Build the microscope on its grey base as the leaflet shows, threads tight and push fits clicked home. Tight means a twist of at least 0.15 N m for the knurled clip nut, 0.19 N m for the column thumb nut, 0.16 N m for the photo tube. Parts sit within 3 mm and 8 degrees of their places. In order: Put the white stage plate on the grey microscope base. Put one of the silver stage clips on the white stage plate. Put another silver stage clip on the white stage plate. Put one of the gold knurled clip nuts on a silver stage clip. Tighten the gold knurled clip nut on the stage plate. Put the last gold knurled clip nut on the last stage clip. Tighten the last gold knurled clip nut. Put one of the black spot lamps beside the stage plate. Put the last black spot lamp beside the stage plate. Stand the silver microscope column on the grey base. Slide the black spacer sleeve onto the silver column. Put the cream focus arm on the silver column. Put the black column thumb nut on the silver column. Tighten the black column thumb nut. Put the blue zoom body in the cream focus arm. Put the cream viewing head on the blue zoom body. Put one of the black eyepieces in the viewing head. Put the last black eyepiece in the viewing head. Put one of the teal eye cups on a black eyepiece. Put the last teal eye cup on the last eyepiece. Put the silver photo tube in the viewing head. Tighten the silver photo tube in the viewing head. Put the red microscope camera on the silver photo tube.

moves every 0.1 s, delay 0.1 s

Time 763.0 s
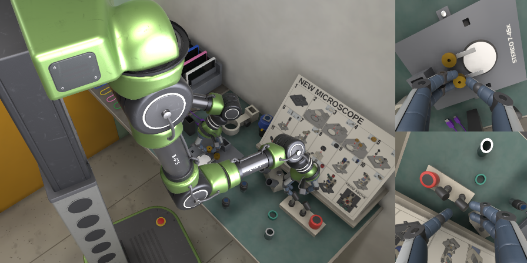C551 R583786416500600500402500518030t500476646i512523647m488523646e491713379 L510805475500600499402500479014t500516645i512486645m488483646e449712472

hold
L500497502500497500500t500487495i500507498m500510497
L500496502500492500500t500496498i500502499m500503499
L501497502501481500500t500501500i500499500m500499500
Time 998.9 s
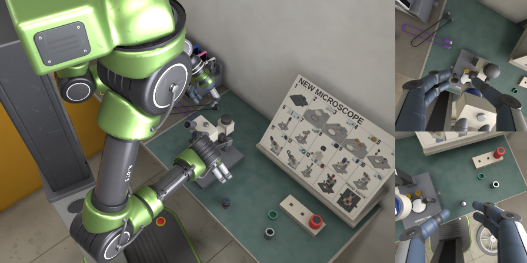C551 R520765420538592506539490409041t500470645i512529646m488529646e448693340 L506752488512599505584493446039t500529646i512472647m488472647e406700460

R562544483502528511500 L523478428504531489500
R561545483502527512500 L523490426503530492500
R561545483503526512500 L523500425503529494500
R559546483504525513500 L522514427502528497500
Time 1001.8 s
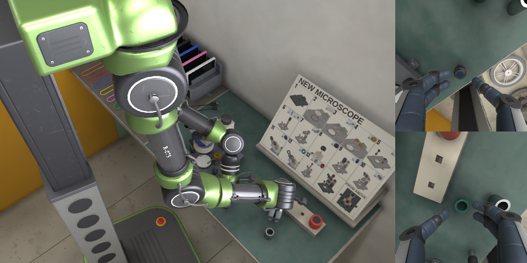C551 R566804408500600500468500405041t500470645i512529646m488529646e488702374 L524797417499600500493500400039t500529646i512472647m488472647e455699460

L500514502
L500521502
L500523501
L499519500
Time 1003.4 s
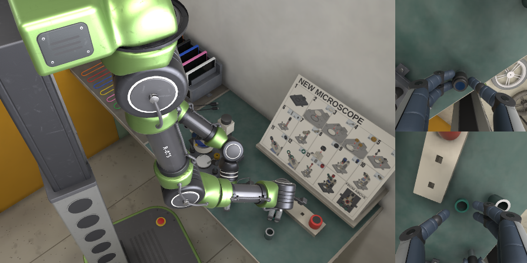C551 R566804408500600500468500405041t500470645i512529646m488529646e488702374 L524806417500600500494500400024t500521646i512480647m488480647e462696457

Lt500489495i500507497m500509497
Lt500485494i500509497m500511496
Lt500489496i500506498m500509497
Li500508498m500510497
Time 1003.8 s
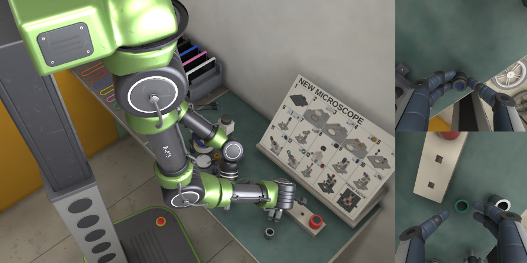C551 R566804408500600500468500405041t500470645i512529646m488529646e488702374 L524807417500600500494500400020t500519644i512482646m488481647e462696457

Lt500490497
hold
hold
L499496500
L499491500
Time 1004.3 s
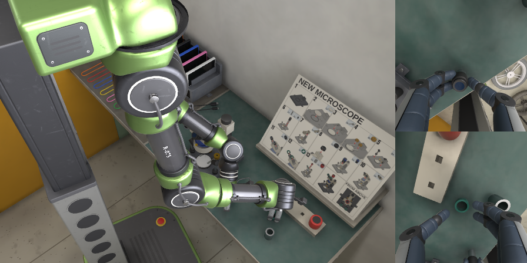C551 R566804408500600500468500405041t500470645i512529646m488529646e488702374 L524806417500600500494500400021t500519645i512482646m488481647e462696457

L496480500502504498500
L491469501504508496500
L480457503506514492500
L469449506507517488500t500487496i500509497m500512496
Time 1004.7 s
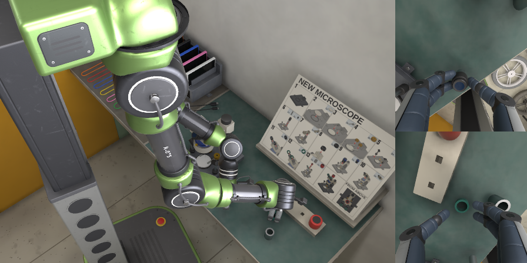C551 R566804408500600500468500405041t500470645i512529646m488529646e488702374 L523801417502600502490502401021t500519645i512482646m488481647e456698459

L457446509507520485500t500485494i500511496m500513495
L449445512507522484500i500512496m500514495
L443446514508522484500t500485494
R499499501 L440448515510522485500
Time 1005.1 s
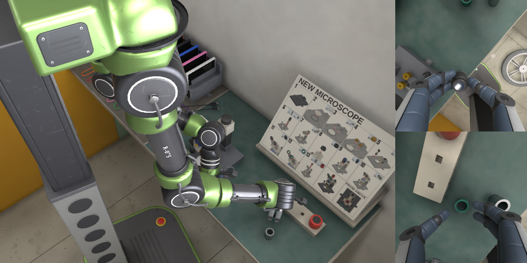C551 R565804408500600500468500405041t500470645i512529646m488529646e488702374 L512783419519598507469513406020t500518644i512482646m488481646e431703468

L441449519513520487500
L444449525515519488500
L449450533518517489500
L455452540521514490500
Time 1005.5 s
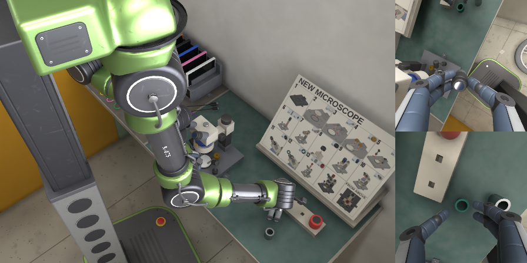C551 R565804408500600500468500405041t500470645i512529646m488529646e489702374 L492765426537592514451532419020t500518644i512482646m488481646e410700482

L466456549524511490500
L480460556526508490500
L494469554525504492500
L504480545523502495500
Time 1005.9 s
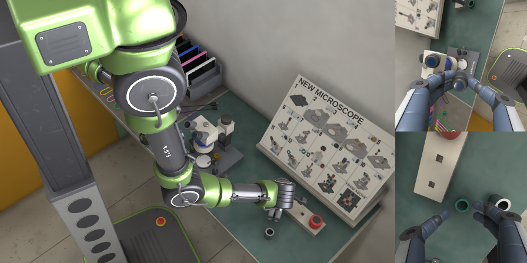C551 R565804408500600500468500405041t500470645i512529646m488529646e489702374 L480748444552579532446560441020t500518644i512482646m488481646e399694499

L508490531518500497500
L508496518513500498500
L505499509
L502500503504500499500
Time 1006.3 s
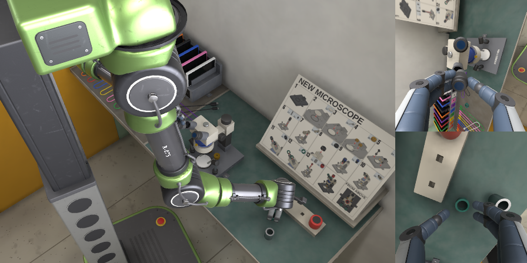C551 R565804408500600500468500405041t500470645i512529646m488529646e489702374 L482744455555570545448571453020t500518644i512482646m488481646e399694498

hold
hold
hold
hold
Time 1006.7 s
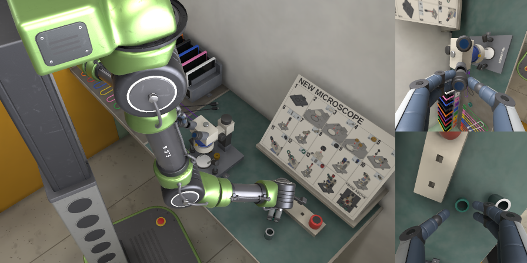C551 R565804408500600500468500405041t500470645i512529646m488529646e489702374 L483744456556568548449573456020t500518644i512482646m488481646e400694498

hold
L499500499
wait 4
L499500499
hold
hold
L500500500
L501502500501500499500
L503503500501500498500
L503503500
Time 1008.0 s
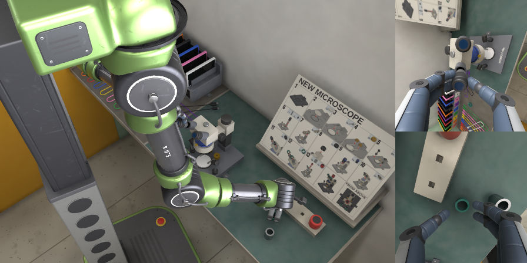C551 R565804408500600500468500405041t500470645i512529646m488529646e489702374 L483745456556568548449574456020t500518644i512482646m488481646e400694497

L502503500
L501502501
L501502501
hold
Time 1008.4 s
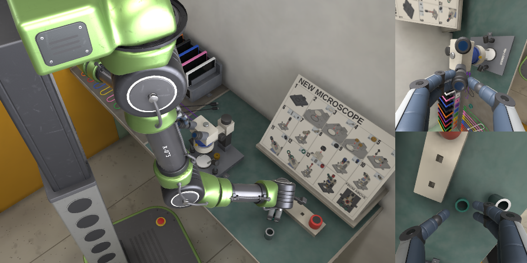C551 R565804408500600500468500405041t500470645i512529646m488529646e489702374 L484746456557567548450575456020t500518644i512482646m488481646e400695497

L500502501
L501503501
L502504502
L499500500
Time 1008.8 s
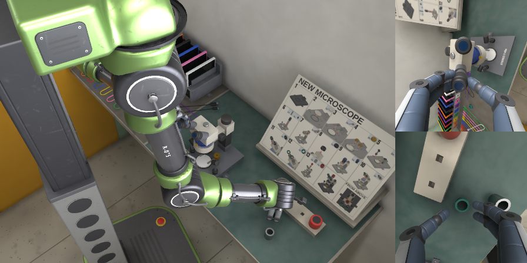C551 R565804408500600500468500405041t500470645i512529646m488529646e489702374 L485746456557566548450575456020t500518644i512482646m488481646e400695497

L498498499
hold
hold
hold
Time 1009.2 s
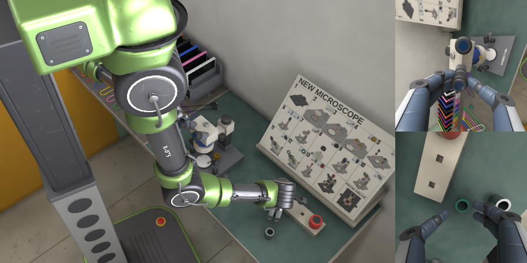C551 R566804408500600500468500405041t500470645i512529646m488529646e489702374 L485747456557567548450575456020t500518644i512482646m488481646e400695497

hold
L496497497
L494494495501501499500
L494493494
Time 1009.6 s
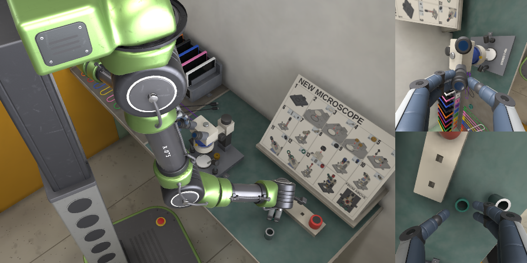C551 R565804408500600500468500405041t500470645i512529646m488529646e489702374 L484746456557566548450575456020t500518644i512482646m488481646e400694497

L495494496
L497496497
hold
Lt500486495m500515494
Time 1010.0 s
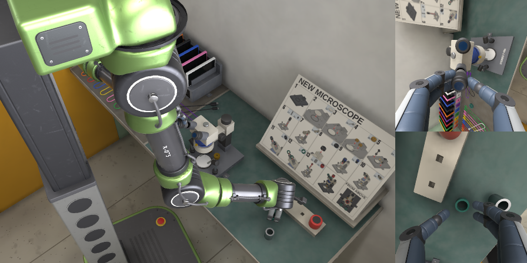C551 R565804408500600500468500405041t500470645i512529646m488529646e489702374 L483744455558566548450575457020t500518644i512482646m488481646e401694499

hold
hold
hold
hold
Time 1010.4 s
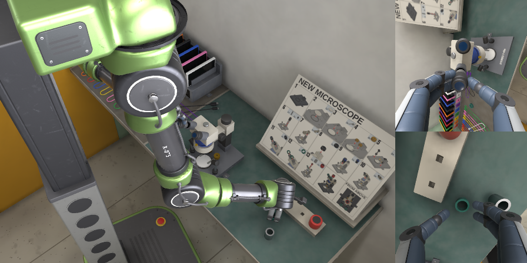C551 R565804408500600500468500405041t500470645i512529646m488529646e489702374 L483744454558566548450575457020t500518644i512482646m488481646e402694499

hold
L500501501
L502503503499500501500
L503504504
L503504504
L503504503
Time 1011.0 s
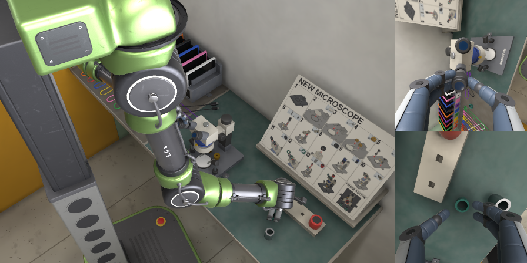C551 R565804408500600500468500405041t500470645i512529646m488529646e489702374 L484745456557567548449575457020t500518644i512482646m488481646e400694497

L502503502
L501502501
hold
hold
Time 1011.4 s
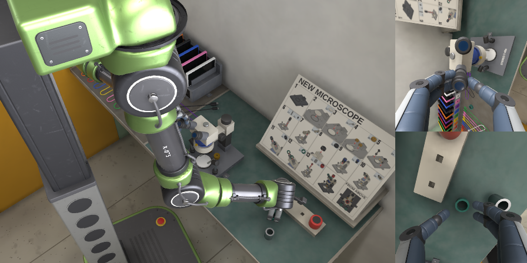C551 R565804408500600500468500405041t500470645i512529646m488529646e489702374 L485746456557567548449575457020t500518644i512482646m488481646e399694497

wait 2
L499501500
L500502501
L502503502
L503504503
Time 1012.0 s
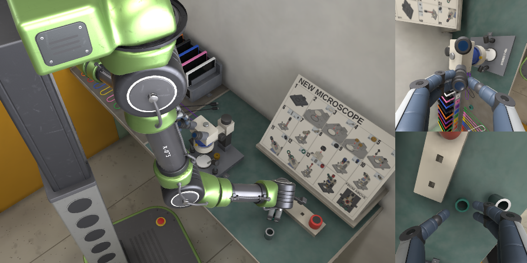C551 R565804408500600500468500405041t500470645i512529646m488529646e489702374 L485747457557567548449575457020t500518644i512482646m488481646e399694496

L503504503
L503504502
L503504502
L503505503
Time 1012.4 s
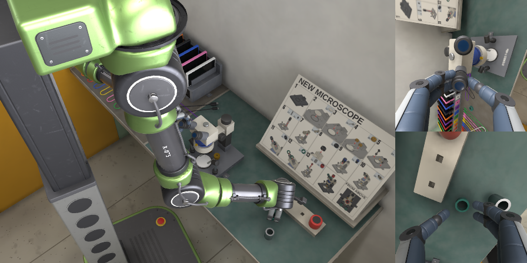C551 R565804408500600500468500405041t500470645i512529646m488529646e489702374 L486749458557567548449575457020t500518644i512482646m488481646e399695495

hold
L501502501
hold
hold
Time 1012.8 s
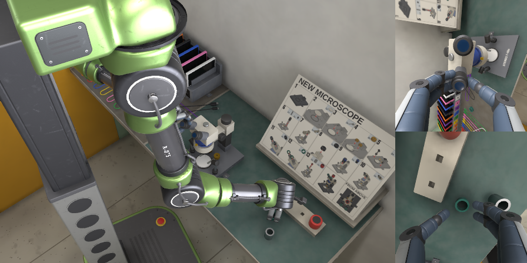C551 R565804408500600500468500405041t500470645i512529646m488529646e489702374 L487750458557567548449575457020t500518644i512482646m488481646e398695494

R500506500 L499500499t500490497i500508497m500510497
R500512500 Lt500497499i500503499m500503499
R500517500 L498499499t500501500i500499500m500499500
R499518499 L498498498t500502500i500498500m500498500
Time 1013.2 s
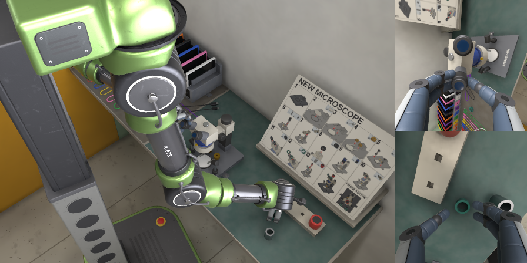C551 R565806408500600500468500405041t500470645i512529646m488529646e490702374 L487750458557567548449575457022t500519645i512481646m488480646e398695494

R499514499 L496496497t500503500i500497500m500497500
R499510499 L494493495t500504500i500495500m500496500
L490489493t500506500i500494500m500495500
L488486491m500497500
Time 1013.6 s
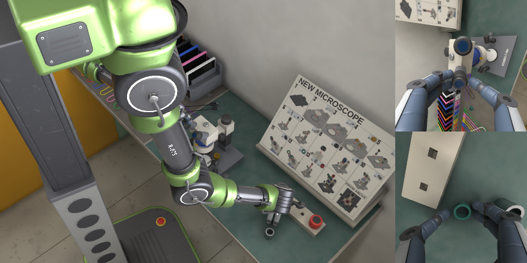C551 R565811408500600500468500405041t500470645i512529646m488529646e494701375 L486748457557567548449575457030t500523645i512477647m488476647e399695495

L489487491t500503501
L491490493501500500500
hold
L497497498
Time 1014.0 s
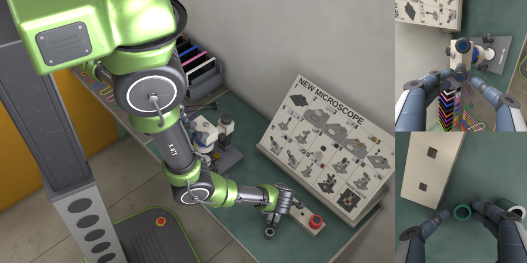C551 R565811408500600500468500405041t500470645i512529646m488529646e494701375 L483744455557566548449575457036t500527646i512474647m488474647e401694498

hold
L499499499
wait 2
Rt500507500i500493500m500492500
Rt500511500i500489500m500488500
Rt500501500i500499500m500499500
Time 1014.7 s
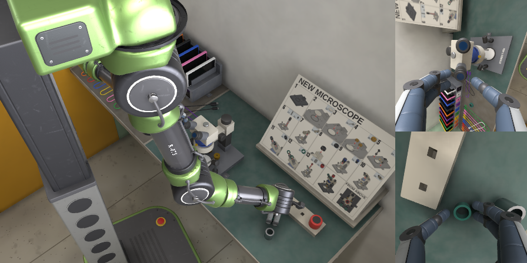C551 R565811408500600500468500405038t500472645i512527646m488528646e494701375 L482744454557566548449575457036t500527646i512474647m488474647e402694499

Rt500507498i500494499m500494498
Rt500513495i500491497m500490496
Rt500512497i500491498m500490498
Rt500508498i500494498m500492498
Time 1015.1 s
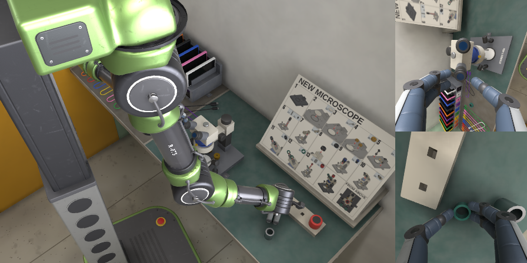C551 R565811408500600500468500405024t500480644i512520646m488521646e494701375 L482744454557566548449575457036t500527646i512474647m488474647e402694499

Rt500509498i500492498m500490498
Rt500512496i500491497m500489496
Rm500488497
Rt500513495i500490497m500488496
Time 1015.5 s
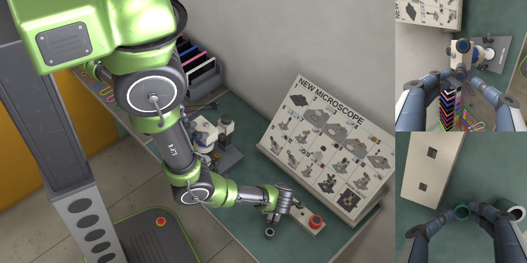C551 R565811408500600500468500405024t500480644i512520646m488521646e494701375 L482744454557566548449575457036t500527646i512474647m488474647e402694499

Rt500514495
Ri500489497m500487496 L498499501499499500500t500503500i500497500m500497500
R499497500t500515495 L492497506498494500500
R499492500i500488497m500486496 L486495515496486500500i500498500
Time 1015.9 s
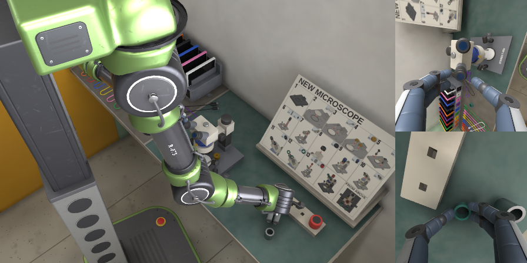C551 R565811408500600500468500405023t500480644i512520646m488521646e494701375 L482744455557567548449575457039t500529646i512472647m488473647e401694499

R495483502499496498500i500488496 L480500532493473501500
R491473504498491496500t500515494m500485495 L478508547490462502500
R481465506498486493500t500516494i500487496 L481518554489458503500
R474460508498482491500 L485523553490459503500
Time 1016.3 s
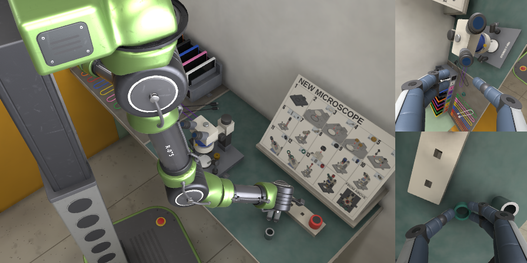C551 R565807409502600499472500404023t500480644i512520646m488521646e489702374 L477744464542571556462570440042t500530646i512471647m488471647e394692498

R467459509498480490500t500518493i500486495m500483494 L489527551490462503500
R463459511498479489500 L492530550491463502500
R460460511498478489500 L494531551490463502500
R458461511499478488500 L495533553490462502500
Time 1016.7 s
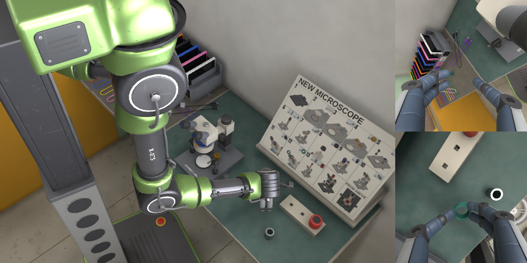C551 R555793412514599498494499400023t500480644i512519646m488521646e472703369 L472753482511579560493561421042t500530646i512471647m488471647e382691478

R456460511499477488500 L495534555490462502500
R453459512499476488500 L493536558490460501500
R449456514499474487500 L490538562489457500500
R445454515499473486500 L486540566489455496500
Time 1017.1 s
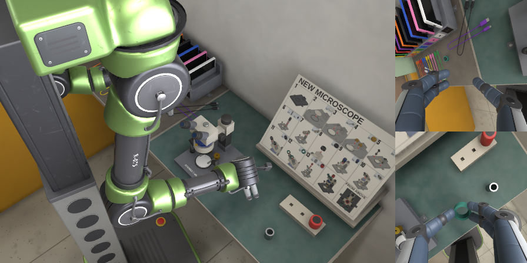C551 R538777416530596503524496403023t500480644i512519646m488521646e452698356 L469767503481587546534549420042t500530646i512471647m488471647e400697454

R443453515500472485500 L481542567490454491500
R443453514500472485500 L476542566492454487500
R443453515500471485500 L471542564493453483500
R443454516500471485500 L469542562495453481500
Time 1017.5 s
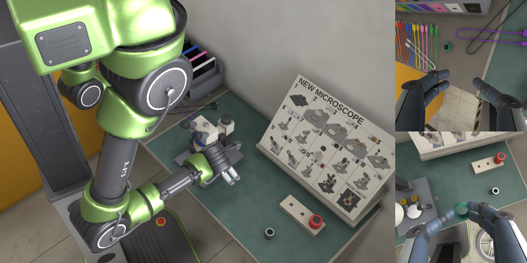C551 R522763421542590512549489413023t500480644i512519646m488521646e446692341 L463780522472593524571537440042t500530646i512471647m488471647e415701453

R444455517500471485500 L469543560496453480500
R447459521500470484500 L471542554496454481500
R451465529499468483500 L477538542497460483500
R457474536498469482500 L483531530498468487500
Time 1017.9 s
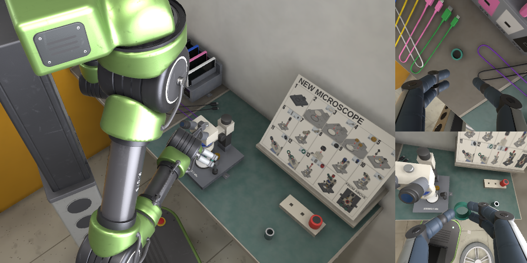C551 R503747427551581528572477435023t500480644i512519646m488521646e460685319 L453794542487599505598514487042t500530646i512471647m488471647e427703464

R470487537498473484500 L490521517499479491500
R483497532499479487500 L495513509499487495500
R493503522499486491500
R497504512499491494500
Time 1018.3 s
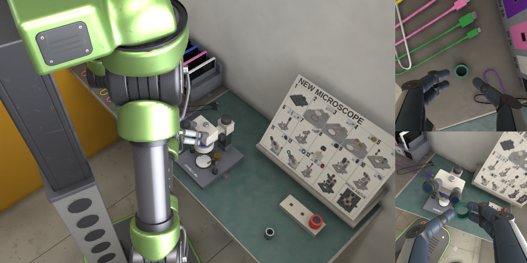C551 R492741440554571545584459463023t500480644i512519646m488521646e480690323 L449804550499600499598501518042t500530646i512471647m488471647e428703474

R499502505
R500501501
hold
hold
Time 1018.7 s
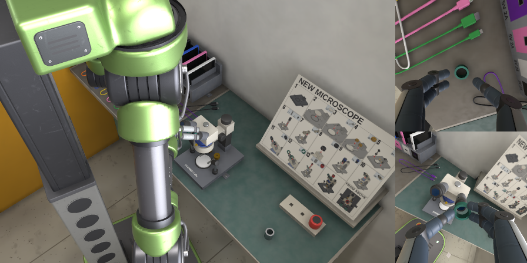C551 R492742442554569547584456468023t500480644i512519646m488521646e479691324 L449804550499600499598501519042t500530646i512471647m488471647e428703473

hold
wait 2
R500500499
R500500498
hold
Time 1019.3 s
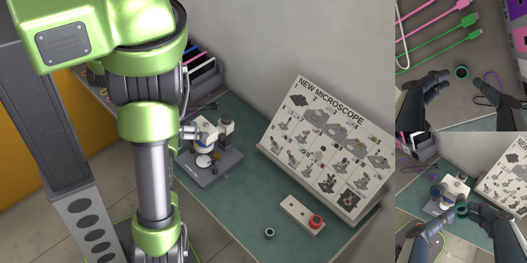C551 R492742442554569547584456468023t500480644i512519646m488521646e479690324 L449804550499600499598501519042t500530646i512471647m488471647e428703473

L500499500
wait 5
R500501500
R500503502 L500500499
R501504503501500499500
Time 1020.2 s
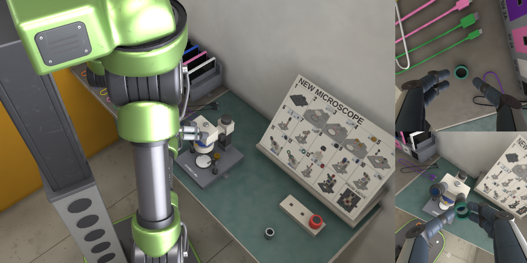C551 R492742442554569547584456468023t500480644i512519646m488521646e479690324 L449804550499600499598501519042t500530646i512471647m488471647e428703473

R501505503
R501504503
R502504503
R503504503
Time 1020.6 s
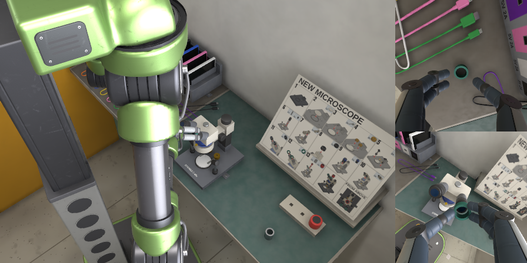C551 R493744443555569548584455468023t500480644i512519646m488521646e479691325 L449804550499600500598501519042t500530646i512471647m488471647e428703473

R503504502
R503503502
hold
R501501500
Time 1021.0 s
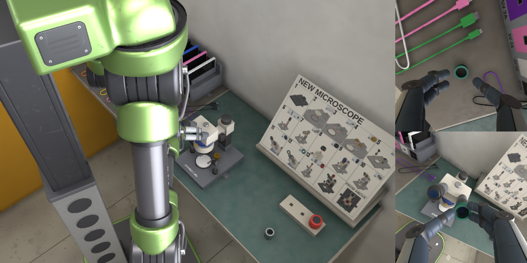C551 R494745444555569548584456468023t500480644i512519646m488520646e478691326 L449804550499600499598501519042t500530646i512471647m488471647e428703473

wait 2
R501502500t500522491i500482493m500480492
R501502501t500533482i500473488m500471487
R502504502t500535480i500472486m500469485
R503504502i500471486
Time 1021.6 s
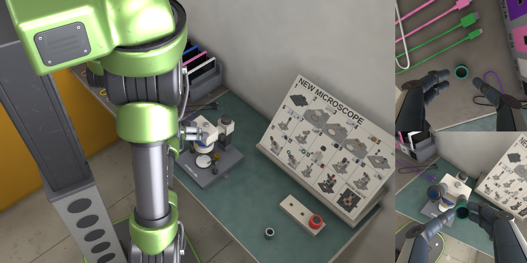C551 R494745444555568548584456468022t500480644i512519645m488520646e478692326 L449804550499600500598501519042t500530646i512471647m488471647e428703473

R504505503m500468485
R505506504
R505507504
R506508505
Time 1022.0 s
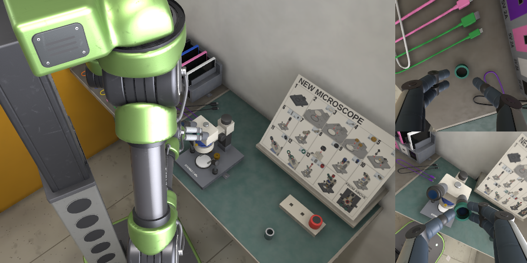C551 R494746445555568548583455468021t500481643i512519645m488520646e477692327 L449804550499600500598501519042t500530646i512471647m488471647e428703473

Rt500535480i500471487m500469486
hold
hold
R502503502t500527486i500478491m500476491 L502502502500497500500
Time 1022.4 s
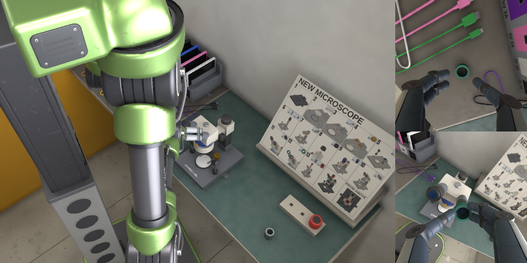C551 R494746445555568548583455468021t500482643i512519645m488520646e477692327 L449803549500600500598500519042t500530646i512471647m488471647e428703473

R499499499500500500500t500510497i500492498m500491498 L502504504500494500500
R499498499t500499500i500501500m500501500 L503506504500490500500
R499498499t500498500i500501500m500501500 L502507504500489500500
R497497498t500498500i500503500m500502500 L501512503501491500500
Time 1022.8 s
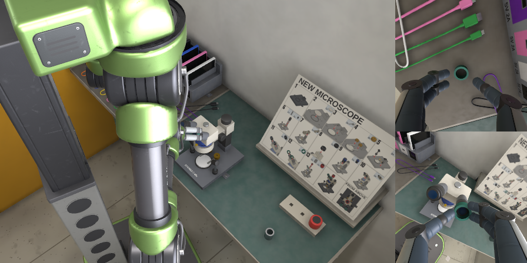C551 R494745445555568548583455468025t500479644i512521646m488522646e478692326 L450805551499600500596501527042t500530646i512471647m488471647e428703474

R496496496t500497500i500503500m500503500 L500517503
R493493494i500503500m500503500 L500517502
R492490493 L500512501
R492490494t500498500i500503500m500502500 L500507500
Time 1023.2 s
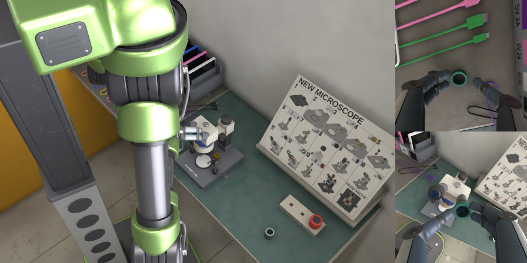C551 R493744444555568548583455468031t500476644i512524646m488525646e479691325 L450810552499600500595500532042t500530646i512471647m488471647e428703477

R494493495t500497501
R496496496t500497501i500502500
Rt500497501i500501500m500501500
Rt500498501i500501501
